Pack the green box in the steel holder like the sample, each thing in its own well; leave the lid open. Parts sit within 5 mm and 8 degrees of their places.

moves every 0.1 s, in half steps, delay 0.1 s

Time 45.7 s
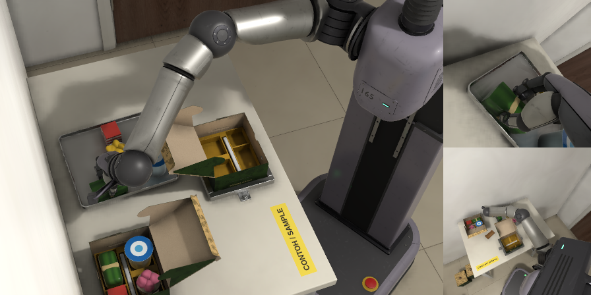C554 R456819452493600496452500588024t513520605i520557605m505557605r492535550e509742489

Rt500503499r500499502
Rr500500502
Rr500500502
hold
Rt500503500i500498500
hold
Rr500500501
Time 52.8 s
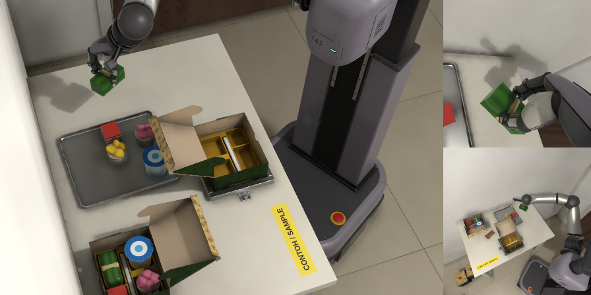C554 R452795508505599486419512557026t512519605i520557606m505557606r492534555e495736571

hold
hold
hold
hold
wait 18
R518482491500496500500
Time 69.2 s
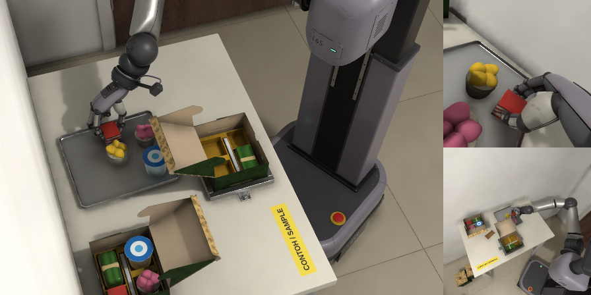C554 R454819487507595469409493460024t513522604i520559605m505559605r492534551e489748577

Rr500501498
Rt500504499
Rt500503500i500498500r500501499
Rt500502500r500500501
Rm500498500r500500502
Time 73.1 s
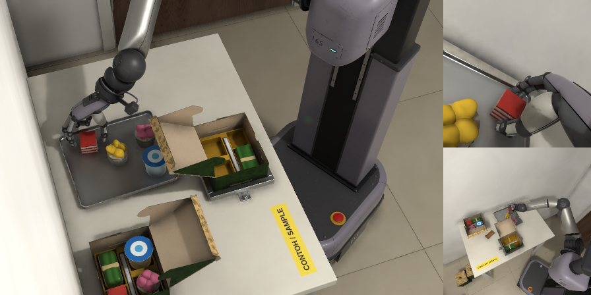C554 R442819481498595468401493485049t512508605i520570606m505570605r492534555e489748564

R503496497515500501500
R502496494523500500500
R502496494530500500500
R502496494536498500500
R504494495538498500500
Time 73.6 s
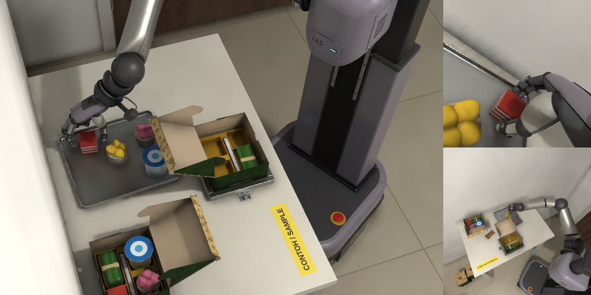C554 R442819480498599484401496484049t512508605i520570606m505570605r492534555e491747557

R504494493538498500500
R504494493535498502500
R504496495529498502500
R503496497521500501500
R504498499513500500500
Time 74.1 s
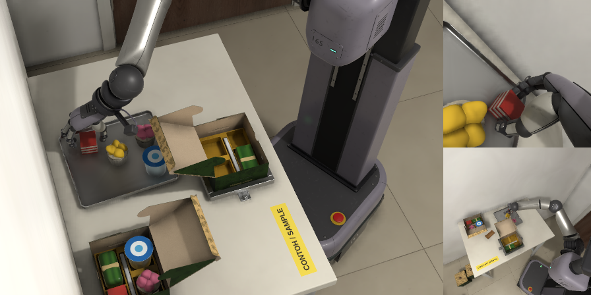C554 R442818480498600508402500482049t512508605i520570606m505570605r492534555e494747547

hold
hold
R503498499
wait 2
Rt501509500i500492500m500492500
Rt501502500i500499500m500499500
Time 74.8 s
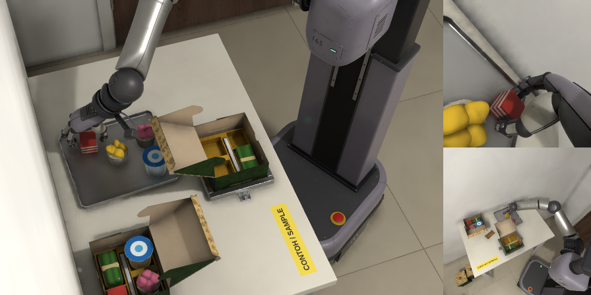C554 R442818480498599511402500482046t512510605i520568606m505568605r492534555e494747545

Rt501507499i500497499m500497499r500500499
Rt500504500i500494500m500495500r500500501
Ri500495500m500495500r500500501
Rt500503500i500495500m500496500
Rt500501500i500499500m500499500
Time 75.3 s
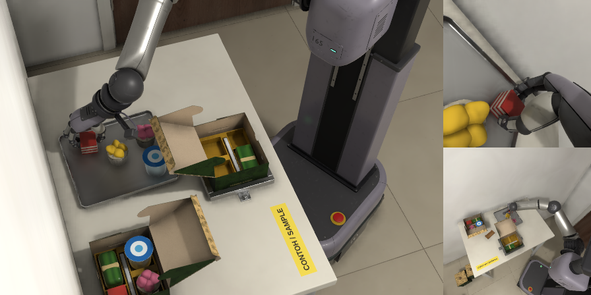C554 R442818480498599511402500482032t513517605i520561605m505562605r492534556e494747545

Rt500504500i500497500m500498500r500500499
Rt500509498i499495499m500496499r500500497
hold
Rt500508498i500495499m500496499
Rr500500498
Rr500500498
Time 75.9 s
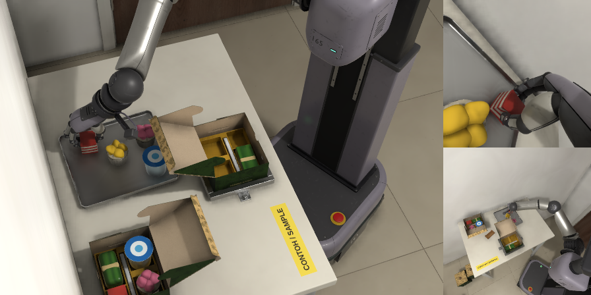C554 R442818480498599511402500482024t513522603i520558605m505559605r492534553e494748545

Rm500497499r500500498
Rt501506499i499496499r500500498
Rr500500498
Rr500500498
Rm500497500r500501498
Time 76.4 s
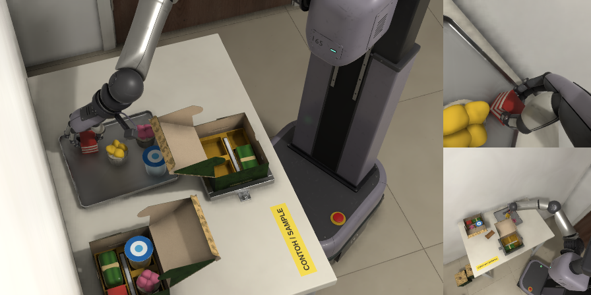C554 R442818480498599511402500482023t513522604i520557605m505558604r492534550e494748545

R502496501r500501498
hold
Rt500505499r500501499
R502496501t500504500i500497500
Rt500503500i500498500m500498500r500501501
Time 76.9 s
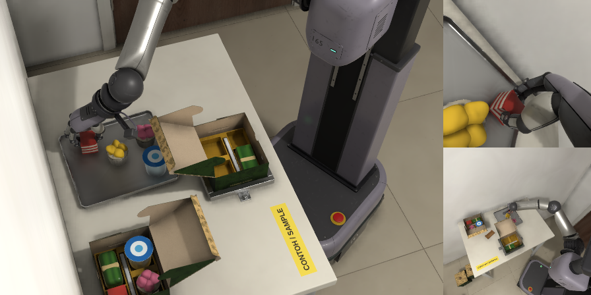C554 R442818480498599511402500482023t513522604i520557605m505558605r492535547e494747546

Rt500502500r500500502
Rr500499502
Rt500502500r500499502
Rm500499500r500499503
R502498501t500502500i500498500
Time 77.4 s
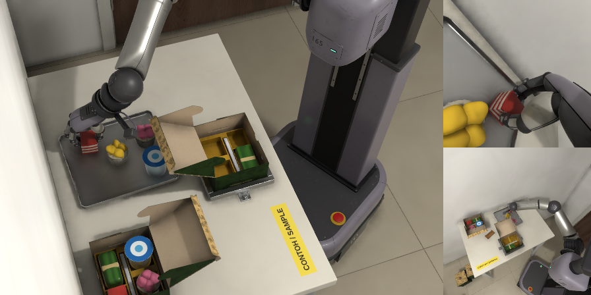C554 R442818480498599511402500482026t512519605i520557605m506558605r492535550e494747546

Rr500500502
Rr500500502
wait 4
Rr500499501
hold
Rr500500501
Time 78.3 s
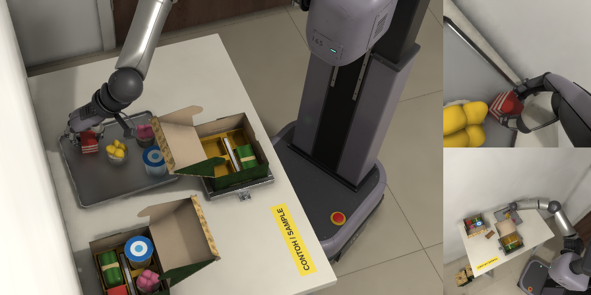C554 R442818480498599511402500482027t512518605i520557606m506558606r492534554e494747546

hold
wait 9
R503480499
R505458498
R511428491501500498500
R519406488501498496500
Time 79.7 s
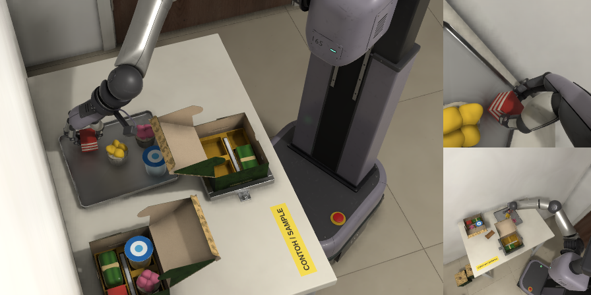C554 R442813480498599511402500482027t512518605i520557606m506558606r492534555e495745546

R534388482503496492500
R546380482501496492500
R561380483501496490500
R572384487501496490500
R586394489504496489500
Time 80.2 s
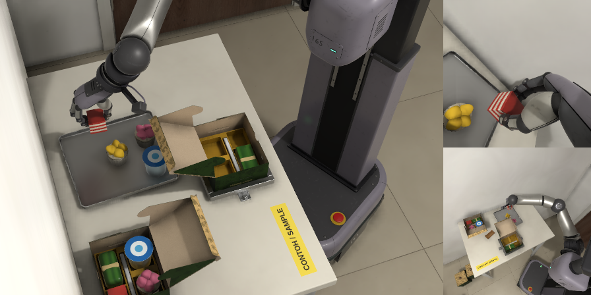C554 R452789476504599512402506480027t512518605i520557606m506558606r492534555e499736548

R596402491504496489500
R606414494504496489500
R616426495502494488500
R623442500503494486500
R628456504505494487500
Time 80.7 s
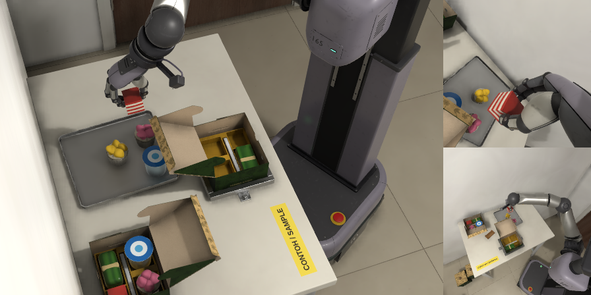C554 R475772475512598514404515476027t512518605i520557606m506558606r492534555e506727550

R631476507505496487500
R632496509505496487500
R629522513505496487500
R623544517505494487500
R612566519504494489500
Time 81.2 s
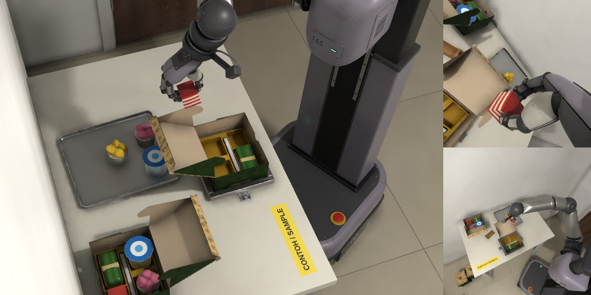C554 R500771477520597517407524474027t512518605i520557606m506558606r492534555e510723552

R598584521504496489500
R581600522504496489500e496506492
R567612521504496489500
R552616520503496491500
R538612517503498491500
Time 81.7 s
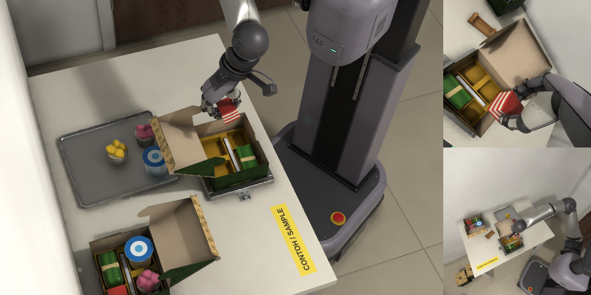C554 R519793482527594521410532471027t512518605i520557606m506558606r492534555e509724550

R526594515
R515570512502498494500
R508540507
R505518504
hold
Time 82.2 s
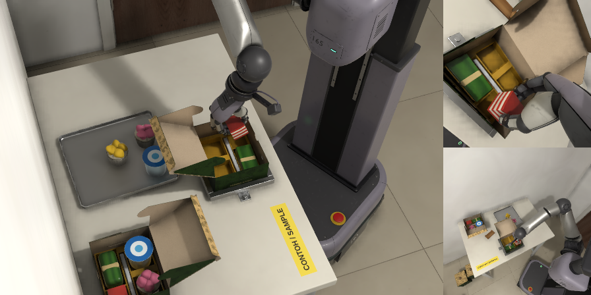C554 R523807484530593522412536470027t512518605i520557606m506558606r492534555e507727547

hold
hold
hold
hold
hold
R501500498
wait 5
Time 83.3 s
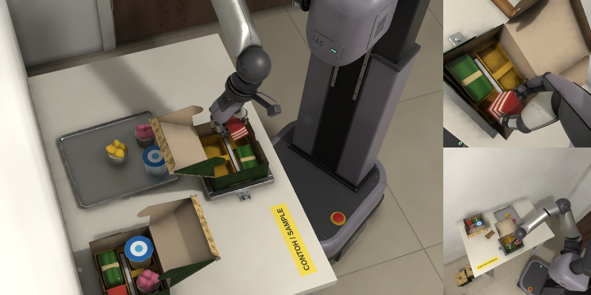C554 R523808484530593522412536470027t512518605i520557606m506558606r492534555e507728547

hold
hold
hold
hold
hold
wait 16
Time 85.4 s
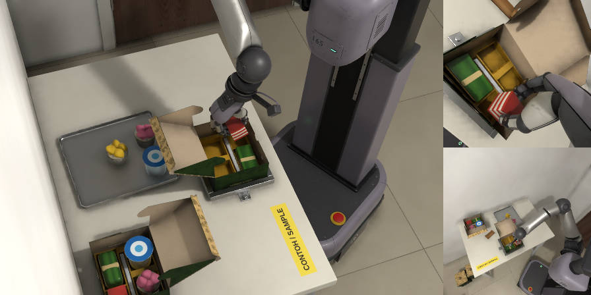C554 R523808484530593522412536470027t512518605i520557606m506558606r492534555e507728547

hold
hold
hold
hold
hold
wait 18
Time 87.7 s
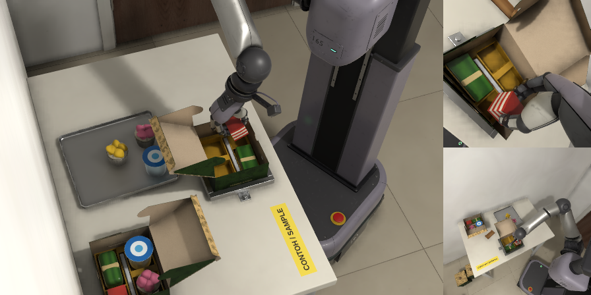C554 R523808484530593522412536470027t512518605i520557606m506558606r492534555e507728547

hold
hold
hold
hold
hold
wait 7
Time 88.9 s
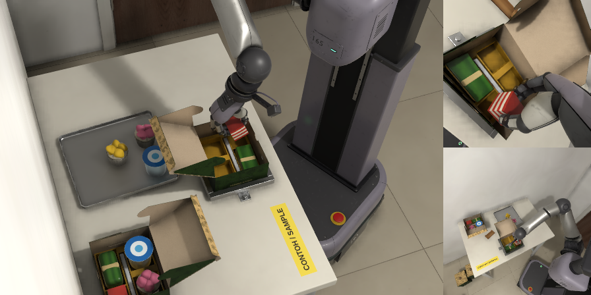C554 R523808484530593522412536470027t512518605i520557606m506558606r492534555e507728547

hold
hold
hold
hold
hold
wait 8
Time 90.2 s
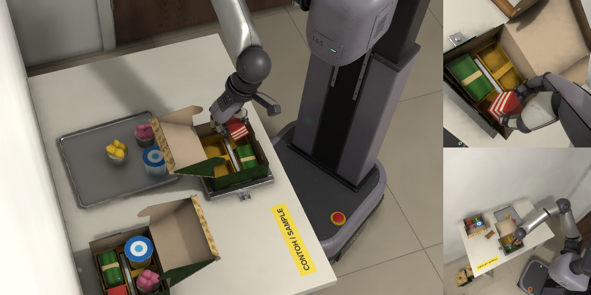C554 R523808484530593522412536470027t512518605i520557606m506558606r492534555e507728547

hold
hold
hold
hold
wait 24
R503500499505500504500
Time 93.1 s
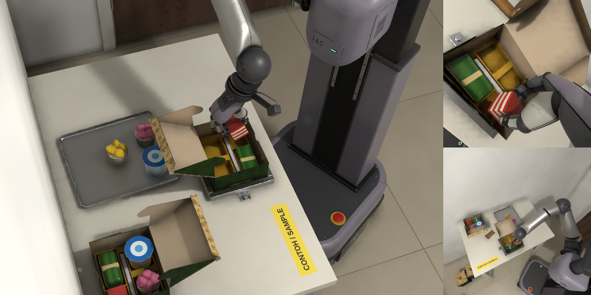C554 R523808484530593522412536470027t512518605i520557606m506558606r492534555e507728547

R505502498510498508500
R508506496517498512500
R510512495521496513500
R510520497518498510500
R509530499511498506500
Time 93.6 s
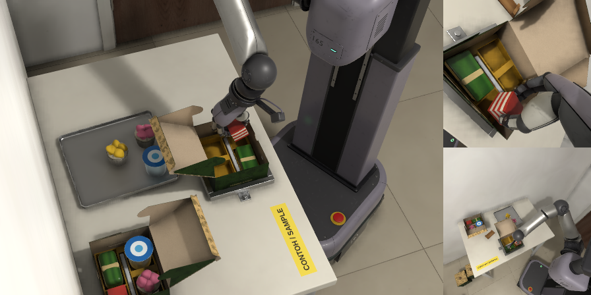C554 R523809483524592532410533472027t512518605i520557606m506558606r492534555e511728540

R506530500
R502526501
R502516501
hold
hold
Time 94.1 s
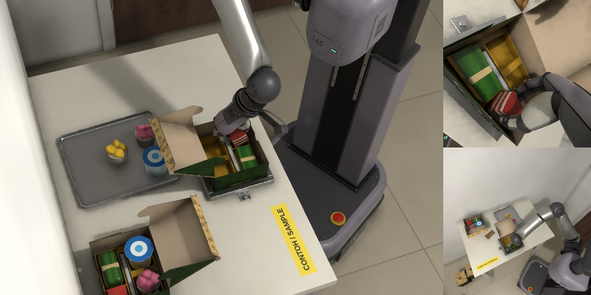C554 R524815483522591535409533473027t512518605i520557606m506558606r492534555e511730537

hold
hold
hold
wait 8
Rt500502500i500501500m500500499
Rt500499500i500503500m500502500r500500501
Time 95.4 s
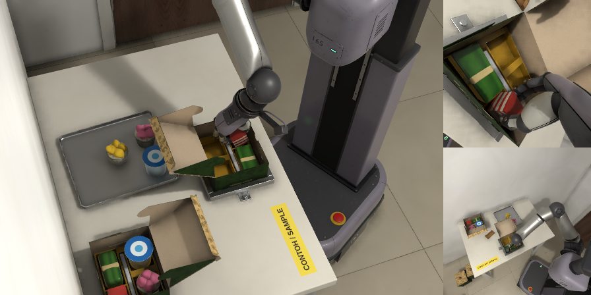C554 R524815483522591535409533473027t512518605i520557606m506558606r492534555e511730537

Rt500498500i500505500m500503500
Rm500503500
Rt501499499
Rm499501499
hold
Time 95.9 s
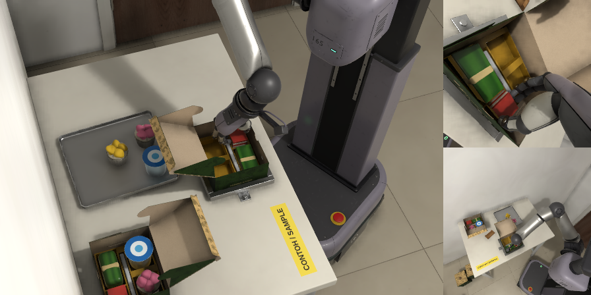C554 R524815483522591535409533473034t513516604i520562606m505563605r492534556e511730537

R502496501
R500484500m500499500
R499466497
R498448495t500501500
R498436495
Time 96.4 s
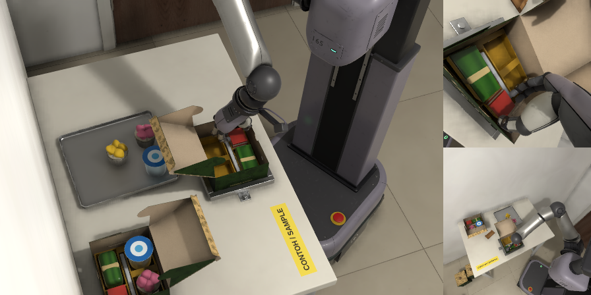C554 R524810483522591535409533473034t513516604i520562606m505562605r492534556e511728538

R499438496
R501450496502500501500
R501470498
hold
hold
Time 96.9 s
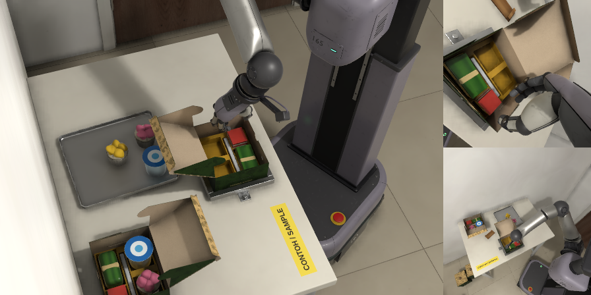C554 R523801482522591535409533473033t513517604i520562606m505562605r492534556e512726541

hold
Ri500498499
R501498498495494502500t500502500m500499500
R499498496490488503500t500511498i499494499m500495499r500500498
R498500493483478507500t500502500i500499500m500499500r500499500e499490521
R497502490478472507500t500511498i499495500m500495499r500500499
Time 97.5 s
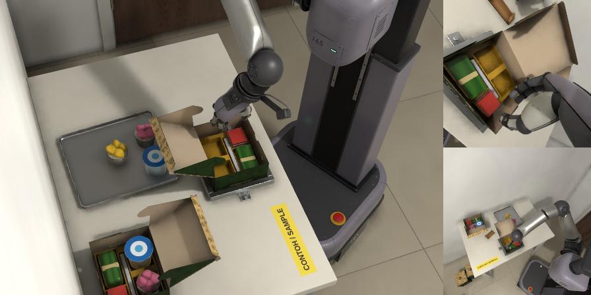C554 R523801482519593532411530466023t513523603i520558605m505559604r492534555e512725543

R497506490476466509500t500497501i500502501m500501501r500500501
R497508490475464511500t500507499i500497500m500496500r500500499
R497508490475462511500t500495501i501502500m500501500r500500501
R497508490477460511500m500501500
R498508493479460512500
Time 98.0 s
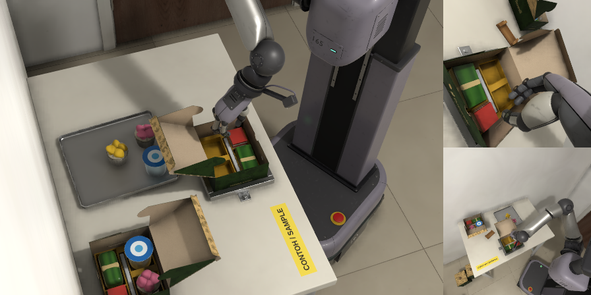C554 R521803479505598518422515440023t513523604i520558605m505558605r492534555e510724549

R498508493481458512500
R500510494483458513500
R499510491485458512500
R499510491489456513500
R499510491491456514500
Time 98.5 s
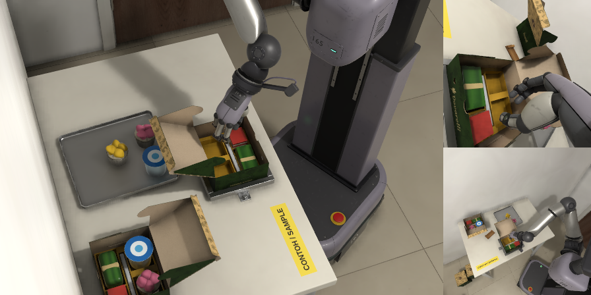C554 R520805477492600506444500417026t513521604i520559605m505559605r492534556e507725554

R496510492495456513500
R497510490497456514500
R497510490499456515500
R499510491503456516500
R499510491505458516500
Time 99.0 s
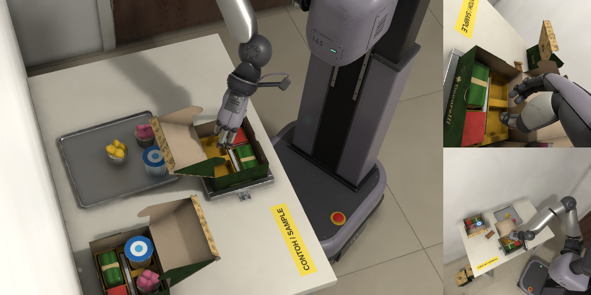C554 R519807475481598499474494404026t513521604i520559605m505559605r492534556e504727556

R497512490507458517500
R498512489509458518500
R498512489510458520500
R498512489512460521500
R498512489512460521500
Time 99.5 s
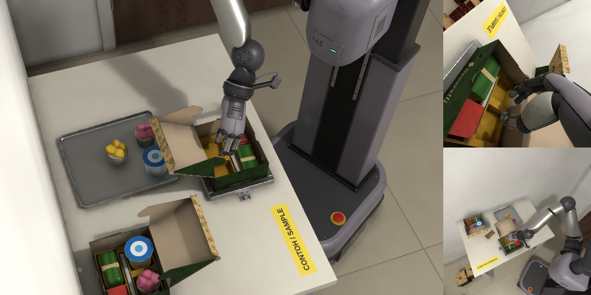C554 R517810473467595498505499400026t513521604i520559605m505559605r492534556e505727554

R496514488512462521500
R496514486510466520500
R497520490507476515500
R500524494505484510500
R501528496
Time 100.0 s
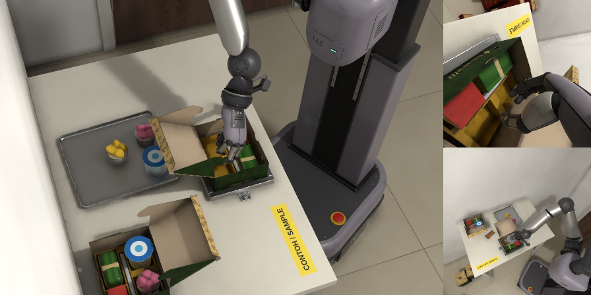C554 R516814470456590496526508404026t513521604i520559605m505559605r492534556e507726550

R503530499
R502530501
R502528501
R502520501
hold
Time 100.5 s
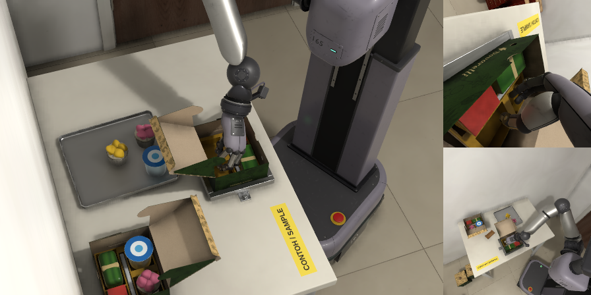C554 R516820470456590495528509404026t513521604i520559605m505559605r492534556e505730547

hold
hold
Rt500503500i500497500m500497500
Rt500504500i500496500m500496500
Ri500496500m500496500
Rt500503500i500496500m500496500
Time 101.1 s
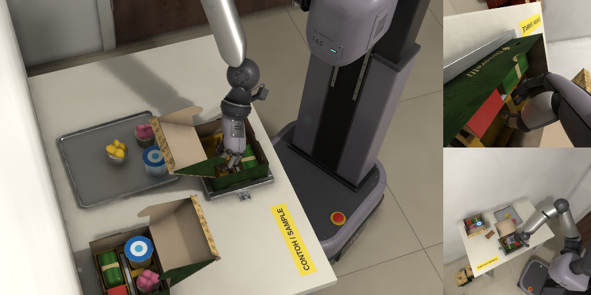C554 R516821470456590495528509404019t513524604i520555605m505555605r492534556e504730547

Rt500499500i499500500m501500500
Rt500503499i499499499m500498499r500500499
Rt499502500i500498500m500498500r500500499
Rt500501500i500499500m500499500
Rt500502500i500499500m500499500r500500498
Rt500501500i500499500m500499500r500500501
Rt500502500r500500501
Rt500503499r500500499
Ri500499500m500498500
Rt500503499r500500497
hold
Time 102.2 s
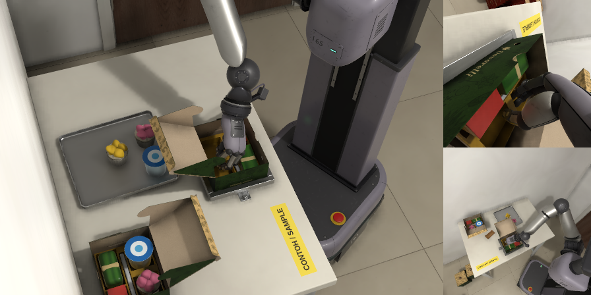C554 R516821470456590495528509404012t513527604i520552605m505552605r492534553e504730547

Ri500499500m500498499r500500498
Rr500501498
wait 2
R502498501
R501498503500498500500
R501498504500496500500
hold
R499498502500496500500
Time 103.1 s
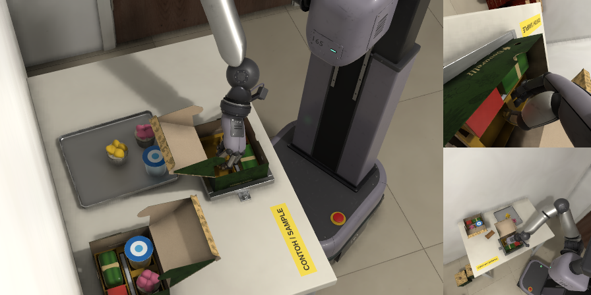C554 R516820471456590495529509405012t513527604i520552605m505551605r492535550e504730547

hold
Ri500498499
hold
R502500501
hold
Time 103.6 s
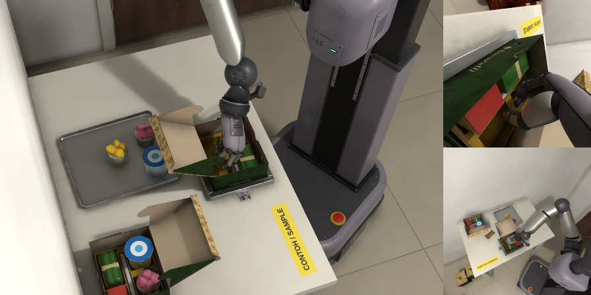C554 R515820471456590494530509405012t513527604i520552605m505551605r492535550e504730548

hold
Rt500502500i500499500m500499500
Rt501500500i500500501m500500501
Rt500498500i500502500m500502500
Rt500497500i500503500m500503500
Rt500497500
Ri500502500m500502500
hold
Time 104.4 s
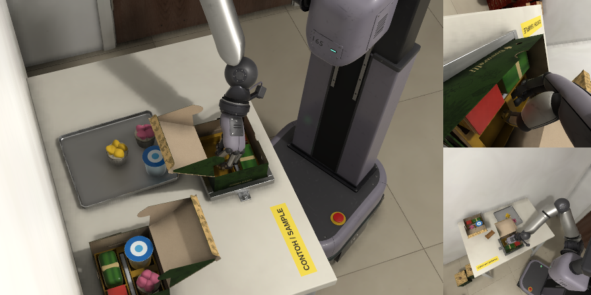C554 R516821471456590494530509405019t513524604i520555605m505555605r492535550e504730548

hold
R503490499e501496504
R503474499e509486510
R502458501i500501500m500502500r500500501e518472517
R502448501t500499500r500499503e524464521
R502446501t499498500i500501500r500499504e528464522
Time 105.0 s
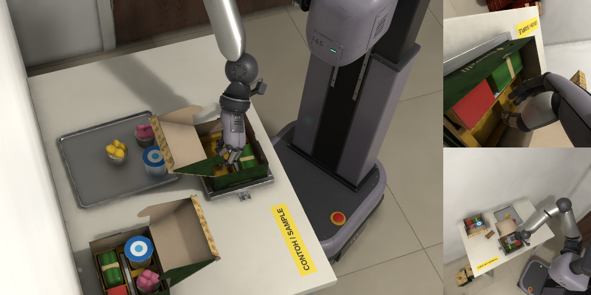C554 R516816471456590494530509405020t513524604i520556605m505556605r492535551e505728549

R503450499i500501500e527468520
R503462499r500500502e520478515
R503478499
Rr500500501
hold
